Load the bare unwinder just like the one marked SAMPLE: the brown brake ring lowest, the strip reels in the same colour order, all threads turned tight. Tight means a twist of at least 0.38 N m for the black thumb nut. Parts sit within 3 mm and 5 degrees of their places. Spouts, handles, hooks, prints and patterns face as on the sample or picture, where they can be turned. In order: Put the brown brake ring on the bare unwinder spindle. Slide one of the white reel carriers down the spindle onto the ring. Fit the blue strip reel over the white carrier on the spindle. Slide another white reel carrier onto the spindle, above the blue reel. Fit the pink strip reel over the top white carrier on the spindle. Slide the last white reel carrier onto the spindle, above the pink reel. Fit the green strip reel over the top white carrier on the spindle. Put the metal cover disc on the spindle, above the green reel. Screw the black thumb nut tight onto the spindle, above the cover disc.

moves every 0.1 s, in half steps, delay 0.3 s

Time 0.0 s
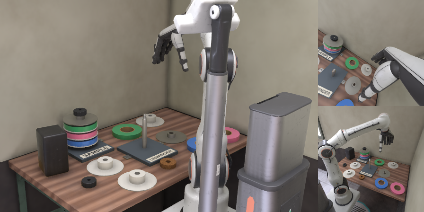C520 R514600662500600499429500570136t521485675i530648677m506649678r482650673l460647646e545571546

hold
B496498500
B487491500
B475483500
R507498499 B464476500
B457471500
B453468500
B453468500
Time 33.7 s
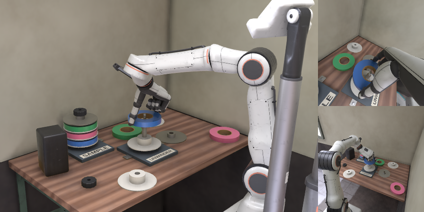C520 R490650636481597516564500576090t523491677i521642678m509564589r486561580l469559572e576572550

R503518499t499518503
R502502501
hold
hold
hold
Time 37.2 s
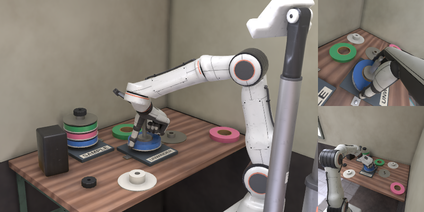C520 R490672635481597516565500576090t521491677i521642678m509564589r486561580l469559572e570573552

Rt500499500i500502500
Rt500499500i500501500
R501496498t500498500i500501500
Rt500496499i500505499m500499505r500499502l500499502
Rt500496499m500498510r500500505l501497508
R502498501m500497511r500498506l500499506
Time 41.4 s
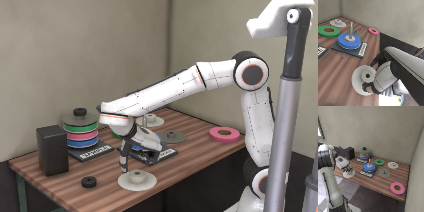C520 R486670574486597520581500558048t522518677i522614678m509562605r486557594l470556584e568573542

R502520501t500505499i500495499m500500499r500500499l500500499
Rt500501500i500498500m500500501r499500500l501500500
Rt500505499i500495499m499500500r500500499
Rt500499500i500501500m500500501r500500501l500500501
Rt500502500i500498500
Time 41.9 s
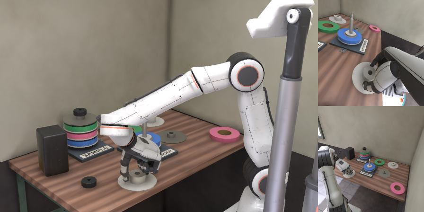C520 R486678573486597520581500558039t522525676i522608678m509562605r486557593l470556584e565574542

Rt500504500i500497500
hold
Rt500505500i500501500
Rt500503500i500498500r500500499
Rt500509499i500490499m500500496r500500496l501500497
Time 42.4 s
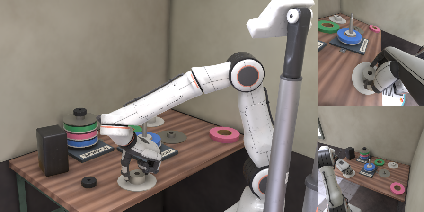C520 R486678573486597520581500558034t522528676i522605678m509562605r486557594l469556585e565574542

Rt501514497i502483497m500499495l501501496
Rt501516497i502483497r500500496
Rt501518497i502482497m500500495r500500496l501501496
Rt501517497m500500495r500500496
Rr500500496l501501497
Rm500500496r500501496l500501497
Rm500500496r500501496l500501497
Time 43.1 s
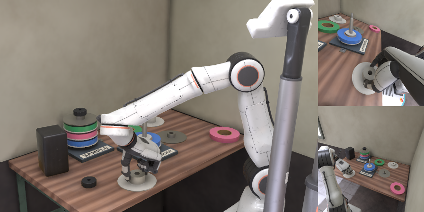C520 R486678573486597520581500558030t522530676i522604678m509561600r486557589l470557580e565574542

R502494501
R504476502499498502500m500501496r499501496l500501497
R503452504499496502500
R504424511500494500500
R504406520500494500500m500502498r500502499l500501499
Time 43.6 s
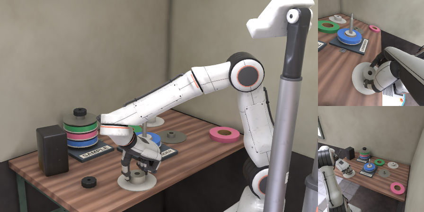C520 R486678573486597520581500558031t522530676i522603678m509561593r486558583l470558575e565574542

R506402534500492500500
R506408547500492500500
R505416563502492501500r499502499
R507424572503494499500
R508434584503494499500
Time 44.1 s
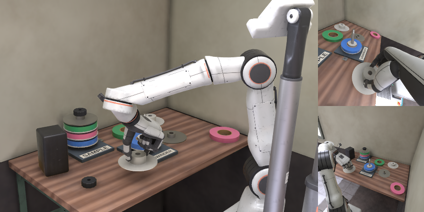C520 R486658577484597518577501563032t522530676i522603678m509564589r486560580l469560573e574572543

R508446589502492501500
R509456596502492501500
R509464600503492499500
R510470603504492500500
R509474600504492502500
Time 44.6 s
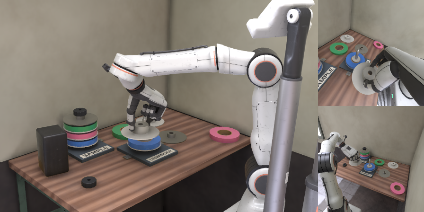C520 R487639598483597516572501569032t522530676i521603678m509564589r485561579l469560573e580571544

R509484600504492502500
R508496593502494501500
R505510567502496501500
R503520535504496502500
R502518514
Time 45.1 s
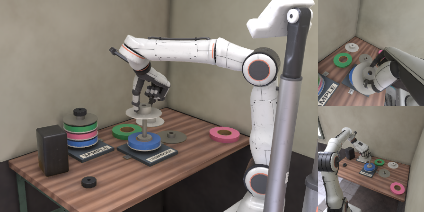C520 R489631625482597514567501575032t522530676i522603678m509564589r485561579l469560573e578571548

hold
hold
hold
R501502498
R501508498
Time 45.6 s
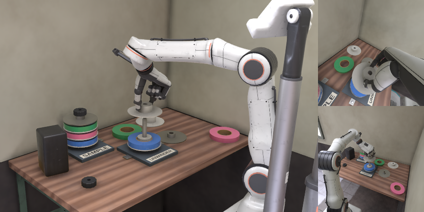C520 R490635635481597514564501577032t522530676i521603678m509564589r485561579l469560573e576572550

R501514498
R502518501
R502522501
R503524499
R503528499
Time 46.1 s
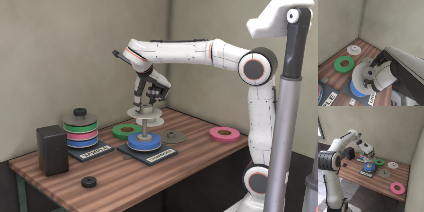C520 R490637635481597515565501576032t522530676i521603678m509564589r485561579l469560573e576572549

R503536499
R502552501
R502566501
R503566499
R503556499
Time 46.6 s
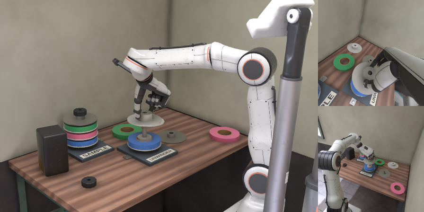C520 R490645635481597515564501576032t522530676i522603678m509564589r485561579l469560573e576572550

R503538499
R502520501
R503508499
hold
hold
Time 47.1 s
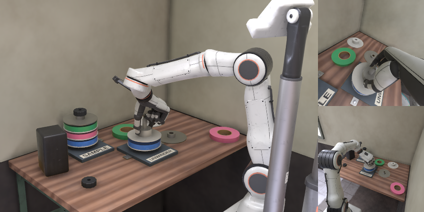C520 R490661635481597515565501576032t522530676i521603678m509564589r485561579l469560573e573572551

hold
R500498500500500500500t500509499i501491499
R500496500t500499500i500499500
R502494501i500501500
R503488499t500499500i500501500
R503468499t500499500i500502500
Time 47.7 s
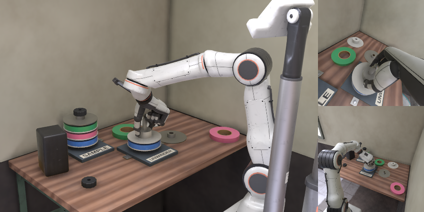C520 R490662635481597515565500576033t521530677i521604678m509564589r485561579l469560573e573572551

R503446499t500498500i500502500
R504420500500504500500t500491500i500508500m500498506r500497504l501497503
R508402502500510500500t500486500i500513500m500497510r500498504l500498504
R524410510500516500500t500483500i500517500m500498512r500497509l501497508
R546428520498522499500t500483500i500517500m500500509r500500506l501499504
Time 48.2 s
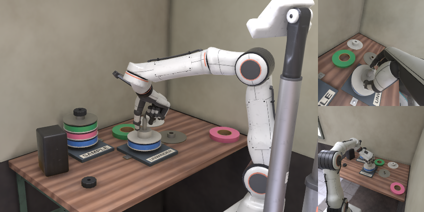C520 R490653635481597515565501576037t521527677i521607678m509564589r485561580l469560573e574572550

R572458531498528499500t500482500i500517500m500501506r500499504l501500502
R590484540500530500500t500482500i500517500m500500504r500500503l501500502
R599504544501530498500t500484499i500513499r500500503
R600518542501532498500t500487498i500512497r500500503
R600528542501532498500i500507498r500500503l500500502
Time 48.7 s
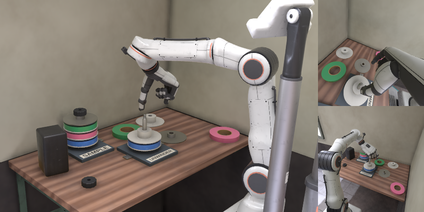C520 R502635640484597518578501562075t521501677i521633679m509562603r486558588l469557579e577572550

R599534544501532498500l500500502
R595536542499532497500r500499502
R597538543500532496500l501499502
R595538542502530496500
R596538541501532498500
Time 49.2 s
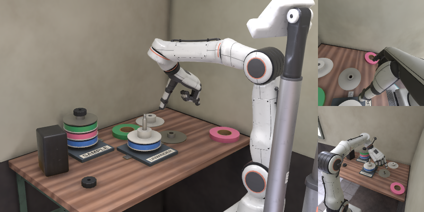C520 R528641652489597522593502537099t521485675i521648676m509561605r486558593l469556583e581571550

R596536541501532498500
R593540542499530497500
R593548542499532497500
R590552540502532496500
R582560536502530496500
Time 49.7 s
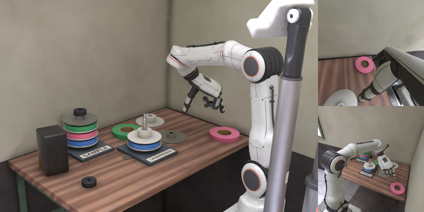C520 R555651664496597524600501509099t521485675i521648676m509561605r486557594l470555585e581572555

R572566531501530498500
R548562521501524498500
R524550510501516498500
R510530503501510498500
R503510499
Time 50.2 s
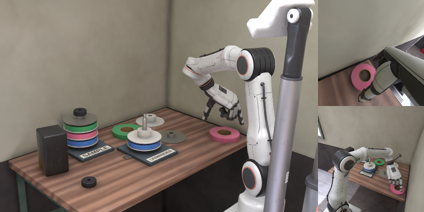C520 R576667674504597523598501481099t521485675i521648676m509561605r486557594l470555585e579575568

hold
hold
hold
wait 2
R499500497
hold
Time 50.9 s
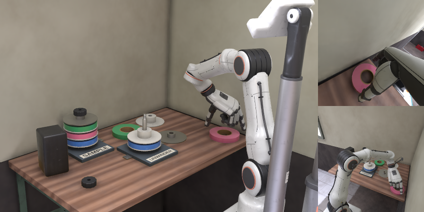C520 R578672675506597523597500475099t521485675i521648676m509561605r486557594l470555585e577576573

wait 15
R500514500t500502501i500498501
R497530501
R497538501
R497534501
R498518499
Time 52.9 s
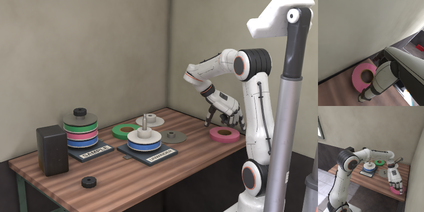C520 R578673675506597523597500475099t521485675i521648676m509561605r486557594l470555585e577577573

R501504498
R501498498i500502499
hold
Rt500503501i500501500
Ri500499500
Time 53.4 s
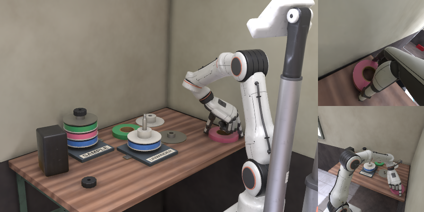C520 R578681675506597523597500475095t521487676i521644678m509561605r486557594l470555585e576578576

Rt500510503i500493502m500500497r500501497l500501497
Rt500516504i500484504m500499495r500500496l501501496
Rt500517504i500483504r500500496
Rt500518504i500481504m500500495r500500496l501501496
Ri500483504m500500495r500500496
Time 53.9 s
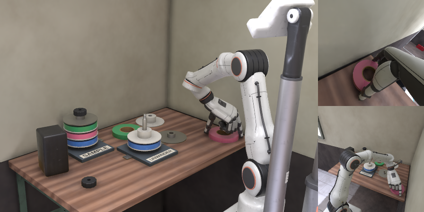C520 R578681675506597523597500475092t521489676i521643678m509561605r486557593l470555584e576578576

Rr500501496l501501497
Rm500500496r500501496l500501497
Rm500500496r500501496l500501497
hold
Ri500485503m500501497r500501496l500501497
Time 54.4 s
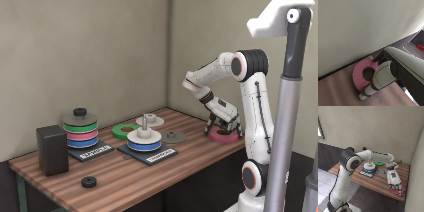C520 R578680675506597523597500475091t521488676i521640679m509561597r486557587l470557578e576578576

hold
Rm500502498r499501497l500501498
Rm500502498r499502498
hold
hold
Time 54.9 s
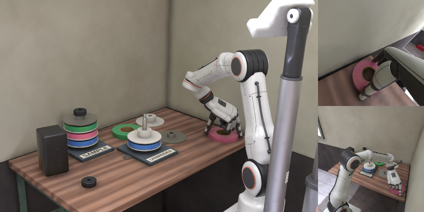C520 R578680675507597523597499475092t521488676i521640679m509562591r486559581l469559573e576578576

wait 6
Rt500510503i500493502
R501500498t500501500i500501500
R496502500t500499500
R492504503t500499500i500502500
R493504501t502498499i500502499
Rt500498499
Ri500502499
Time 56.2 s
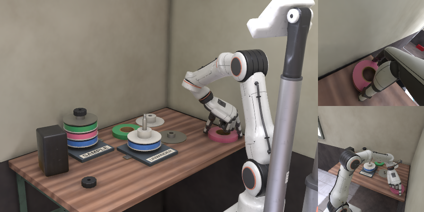C520 R577681675506597523597500475095t521486676i521641678m509564589r485560580l469559573e576578576

Ri500502500m500499502r500499502l500499502
Ri500503499m500499508r501496504l500500504
Rt500512502i500492501m500498516r500497514l501496512
Ri500492501
Ri500493501
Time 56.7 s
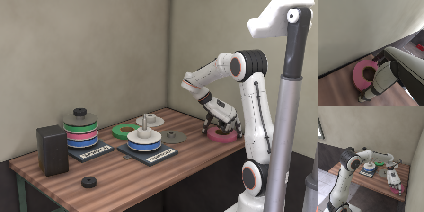C520 R576681676506597523597500475099t521484675i521645677m509563591r486559581l468559574e575578577

Ri500495501r500501502l501500501
Rt500511503i500487503m500500497r500501497l501501497
Rt500519503i500480503m500499495r500500496
Rt501521503i501479503r500500496l501501496
Rm500500495r500500496l501501496
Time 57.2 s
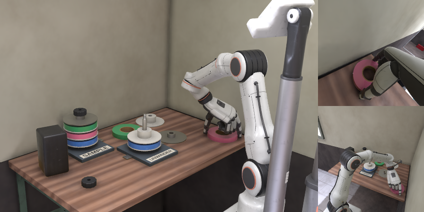C520 R576681676506597523597500475089t521491676i521641677m509562606r486557594l470556584e575578577

Rm500500495r500500496
Rr500501496l500501497
Rm500500496r500501496l500501497
R499486497500496500500m500500496r500501496l500501497
R495464493500490500500
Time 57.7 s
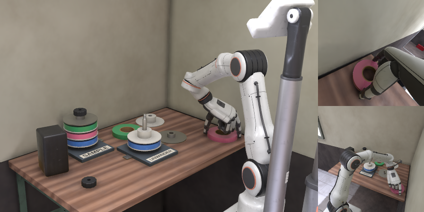C520 R576681676506597523597500475088t522491676i522639678m509561597r486557587l470557578e575578577

R484442483500484500500m500501496r500501496l500501497
R465428467500476500500
R448426452500472500500
R437436442500472500500m500502498r499502499l500500499
R432446440500470500500
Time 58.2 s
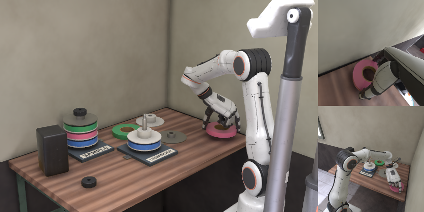C520 R573673673504597523599500485088t522491676i522639678m509562592r486558581l469559574e577576572

R428452438500470500500
R425458439500470500500
R421460443499470502500
R417458448499470502500
R414456453497470501500
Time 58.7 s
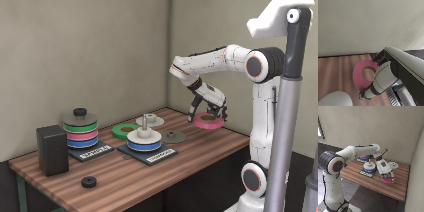C520 R556658659498597524599499511089t522491676i522639678m509564589r486560580l469559573e583571553

R413458459497470501500
R409458467498470504500
R407458472498468504500
R405456476499468502500
R405458480499470502500
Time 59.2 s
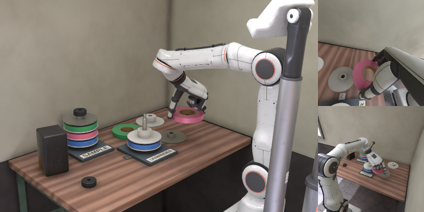C520 R531646644491597523591499541089t522491676i522639678m509564589r486560580l469559573e586570545

R402464483499470502500
R404472486498470504500
R410486487498472504500
R432508489501478503500
R461532494501484503500
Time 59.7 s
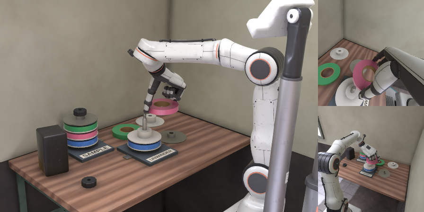C520 R504635638486597518576499565089t522491676i522639678m509564589r486560580l469559573e581571548

R485552499500490504500
R496568503
R501570503
R502560501
R502542501500500500500
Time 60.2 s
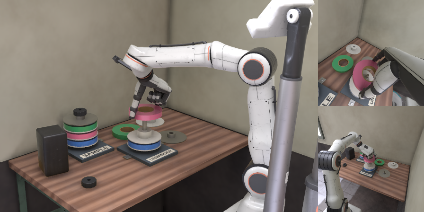C520 R491643635482597516565500576089t522491676i522639678m509564589r486560580l469559573e576572550

R502518501
hold
R504498500
hold
hold
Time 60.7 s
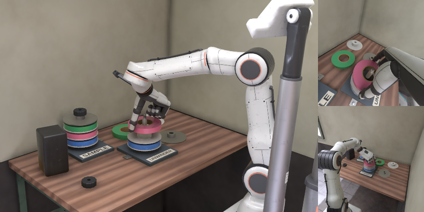C520 R490655636482597516565500576089t522491676i522639678m509564589r486560580l469559573e574572551

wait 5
R505500503492500507500
R506504505484500514500
R506506505488500512500
R504506502
R501504498
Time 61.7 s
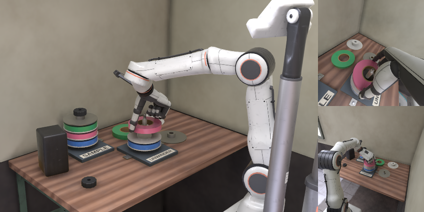C520 R491655636480597513565503576089t522491676i522639678m509564589r486560580l469559573e575572551

R501502498
R500502496
R498502495
R498502495
R497502496
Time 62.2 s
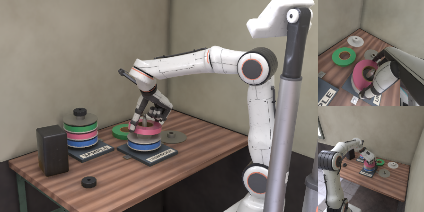C520 R491658636475597508564511576089t522491676i522639678m509564589r486560580l469559573e576572551

R499504497504500497500
R501508498507500495500
R503516499508500493500
R503522499508500493500
R501520498507500495500
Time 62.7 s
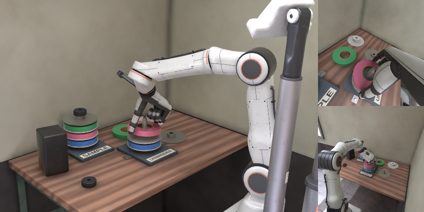C520 R490659635476597509565509576089t522491676i522640678m509564589r486560580l469559573e575572551

R500512500
R502504501
hold
R503498499
hold
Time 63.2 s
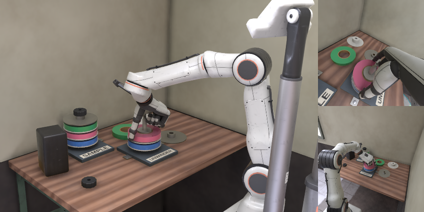C520 R490664635481597515565501576089t522491676i522640678m509564589r486560580l469559573e572572552

Rt500515503i500485503r500501499
Rt500505501i500495501
R503496499t500499500i500501500r500499500
Rt500499500i500501500r500499500
R502496501t500499500i500501500
R502496501t500498500i500502500
R503496499t500496499i500505499m500499503r500500502l500499502
Rt500495499i500506499m500499508r500499505
Rt500497499m500497511l501497507
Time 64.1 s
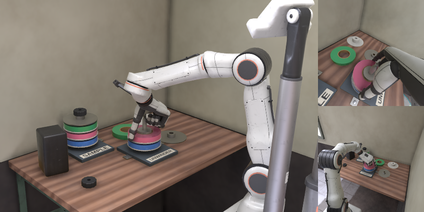C520 R490664635481597515565501576093t521489676i522642677m509564589r486560580l469559572e573572552

Ri500501500m500498510r500498509l501499504
Rt500501500m500500508l502497505
Rr500499506l501498504
R502496501t500508502i500499500m500501503r500500505l501499506
R502480501t500513502i500494502r500500503
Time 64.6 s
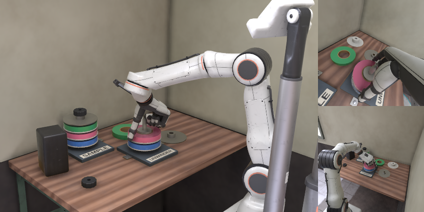C520 R490664635481597515565501576099t521484675i522647677m509561598r486559585l469557577e573572551

R503456499t500517502i500489502
R503432499t500501500i500484501
R502416501
R502424510i500491499
R504446524500498500500i500490500
